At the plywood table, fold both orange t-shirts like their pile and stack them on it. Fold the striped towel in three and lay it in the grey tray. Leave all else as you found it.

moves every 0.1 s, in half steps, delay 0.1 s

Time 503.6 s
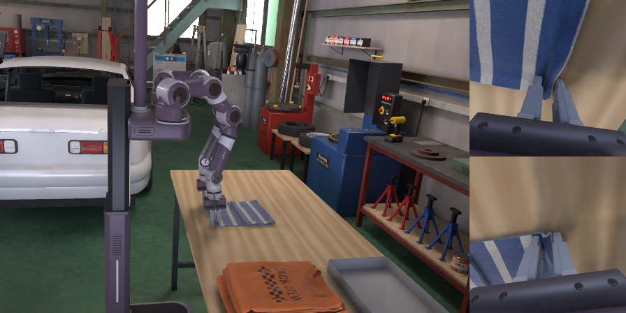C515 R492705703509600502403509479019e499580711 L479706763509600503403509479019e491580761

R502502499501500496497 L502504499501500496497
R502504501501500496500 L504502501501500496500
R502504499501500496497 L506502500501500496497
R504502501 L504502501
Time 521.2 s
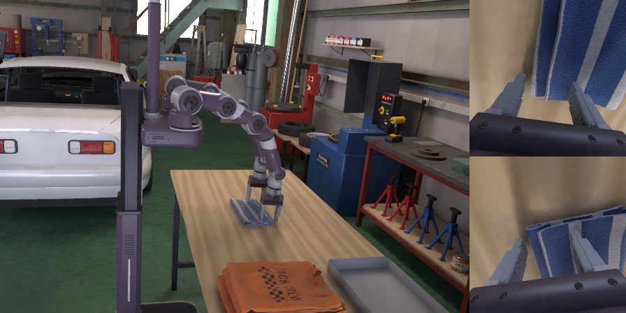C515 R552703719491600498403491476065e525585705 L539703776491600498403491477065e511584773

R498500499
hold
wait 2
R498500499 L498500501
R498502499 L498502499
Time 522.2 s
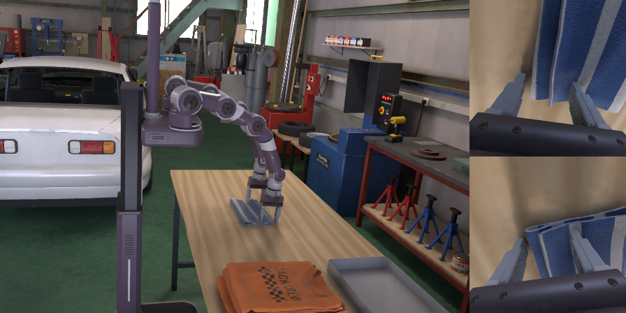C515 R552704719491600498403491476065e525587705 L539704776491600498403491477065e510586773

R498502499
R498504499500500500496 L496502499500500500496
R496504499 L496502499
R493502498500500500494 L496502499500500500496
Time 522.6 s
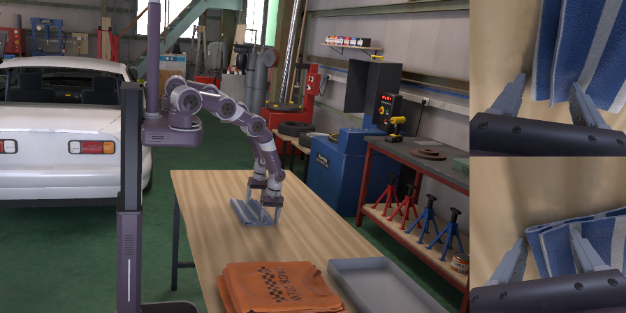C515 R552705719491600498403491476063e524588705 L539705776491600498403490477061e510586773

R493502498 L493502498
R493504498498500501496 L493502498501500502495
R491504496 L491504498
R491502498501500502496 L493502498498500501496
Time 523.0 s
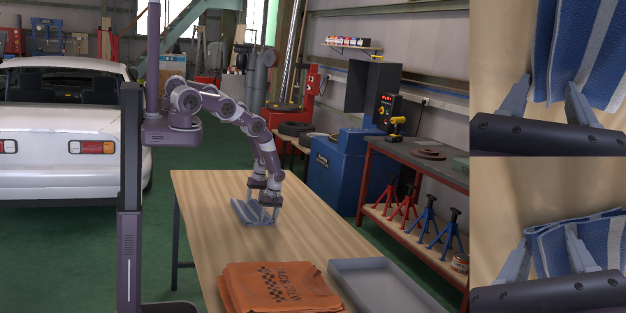C515 R551705719490599497403490477053e524588705 L538705776490599498403489477052e510586773

R491504496 L491502498499500502500
R493504496501500502495 L491502498501500502496
R491502496499500502500 L491502498501500502500
R491504498499500502496 L493504498499500502495
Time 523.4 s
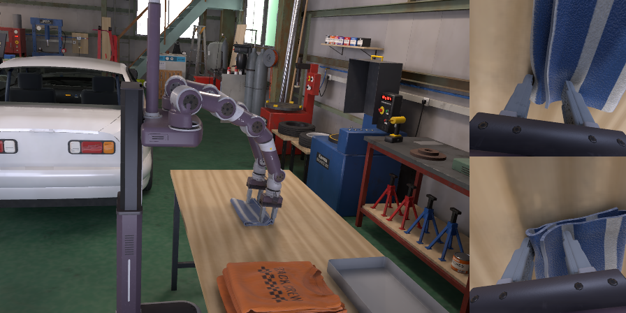C515 R550705718488599498404488477044e524588705 L537705775488599497403488477045e510587773

R491504498499500502500 L493502498499500502500
R493504498499500502496 L493502498499500502496
R491504496499500504500 L491502498499500504500
R491502496499500504495 L493502498499500504495
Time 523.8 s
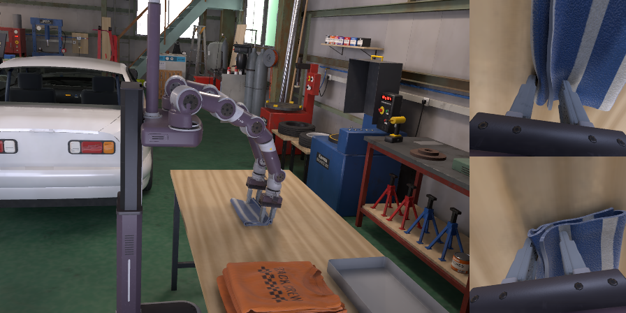C515 R549705718486599496404485477036e524589705 L536705775486599496404485477036e510587773

R491502496499500504500 L491504498499500504500
R493504498499500504496 L491502498499500504496
R491504496499500504500 L491502498499500504500
R491502496499500504495 L493502498499500504496
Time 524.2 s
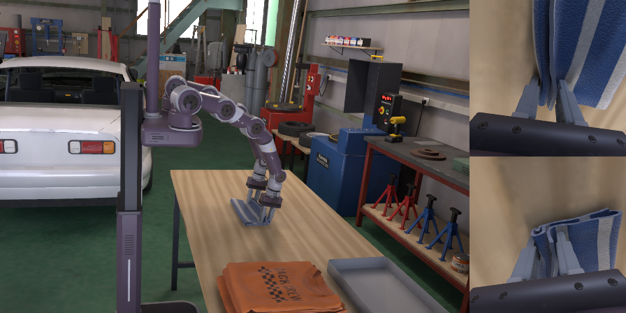C515 R548705718482598496405481477028e524590705 L535705775482598496404481477027e510588773

R491502496 L491502498
R491502498500500500495 L491502498500500500495
R491502496 L491502496
R491504496500500500493 L491502498500500500494
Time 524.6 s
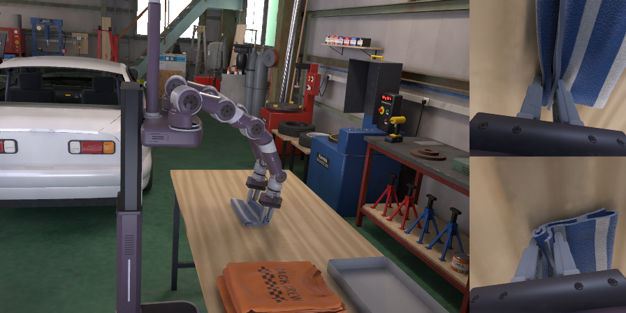C515 R547704718480598495405480477021e524590705 L534705775480598495405479478020e510589773

R489502497 L491502498
R489502497500500500492 L491502498500500500493
R489504497 L489502499
R489504497499500502494 L489502497500500500493
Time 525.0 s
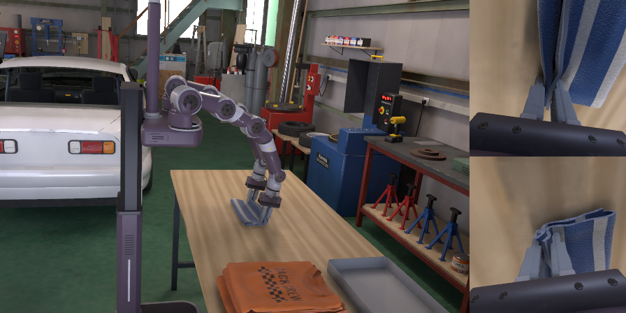C515 R547704717481598495405480477015e524589705 L534704774480598495405479478015e510588773

R488502495 L489502497
R488504495 L489502499
R491504496500500500500 L491502498
R491504496500500500494 L491502498500500500495
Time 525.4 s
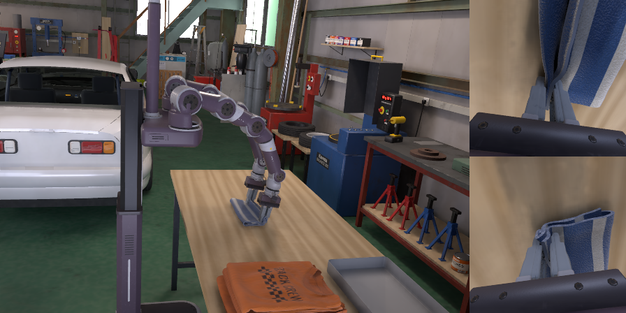C515 R546704717480598495405479477013e524588705 L532704774480598495405479478013e510587773

hold
R493504498 L496504499
L496504499
R495504497500500500495
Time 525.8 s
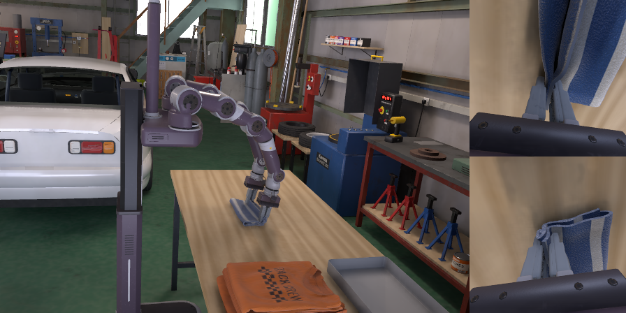C515 R545703717480598495405480477011e524587705 L532704774480598495405480478012e510586773

hold
hold
hold
R493492498499500498500 L491488498502500499500
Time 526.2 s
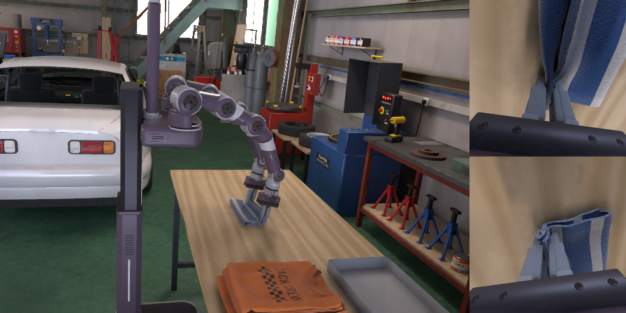C515 R545703717480598495405480477011e525587705 L532704774480598495405480478012e510586773

R489476497498500494500 L487472498505500496500
R491458496498500492500 L487454498507500494492
R491444498497500490500 L489442497505500490500
R491438498501500489500 L491436498504498491500
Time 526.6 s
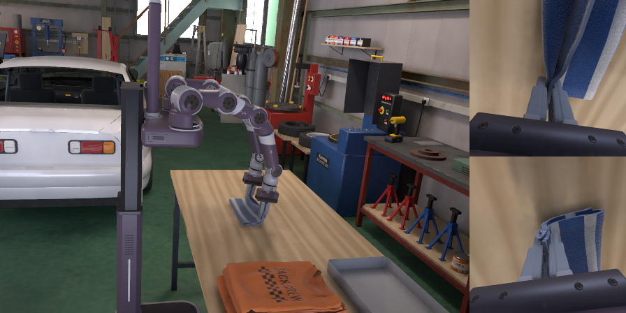C515 R544697717485599494404484477011e526579707 L530697774484599498404484477010e512578772

R493436498503500489500 L494434500503500489500
R498436499505500490500 L498436499501500489500
R499438498505500490500 L499438498501500489500
R504440499504500491500 L502440501501500489500
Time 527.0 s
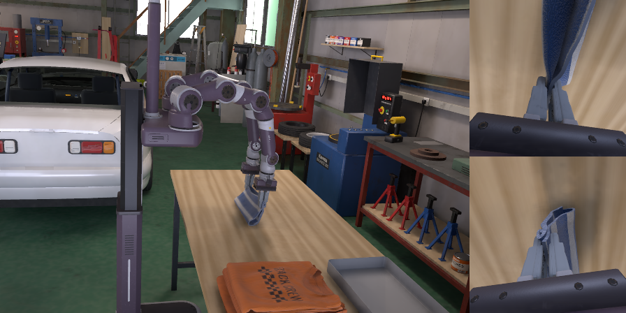C515 R543683717494600497403493477011e526562708 L529683774493600499403493477010e513561772

R509440502504500491500 L507440502501500489500
R516440504504500491500 L518440505501500489500
R524440505504500491500 L525440507502500491500
R534442509504500491500 L531444508502500491500
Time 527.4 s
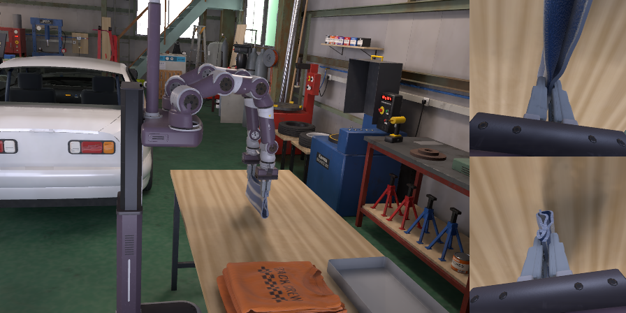C515 R546670717501600500403501477011e525548707 L533670774501600500403501477010e511547772

R540446509504500491500 L538448510502500491500
R542454509505500490500 L543454511501500489500
R543460511505500490500 L543460511501500489500
R547466511504500491500 L547464511503500489500
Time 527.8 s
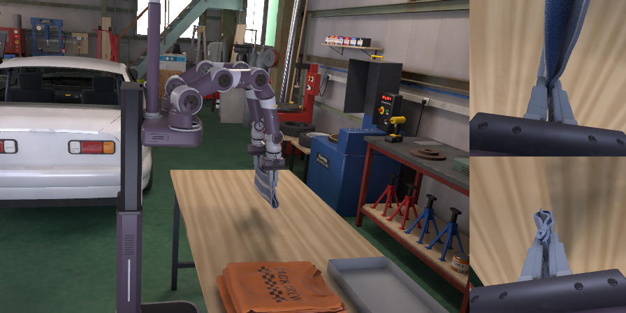C515 R555660719507600504403508477011e524539705 L541659776508600501403508477010e509538773

R551468512505500488500 L549468513503500489500
R554474514505500488500 L556474513502500487500
R558476514505500488500 L558478512501500487500
R549482511504500491500 L547484511501500489500
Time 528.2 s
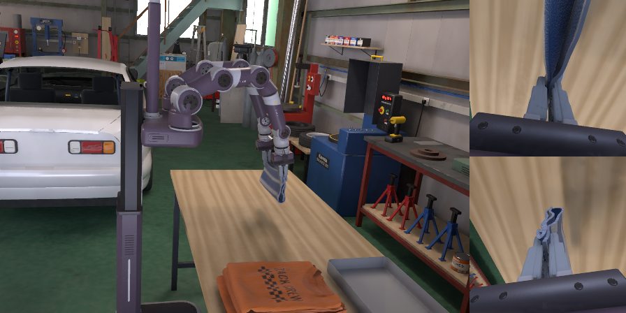C515 R567653722514599507404515477011e524537704 L553653779516599502404516477010e508536773

R536490508502500493500 L536488508502500491500
R518494505 L518492505
R502496501501500496500
hold
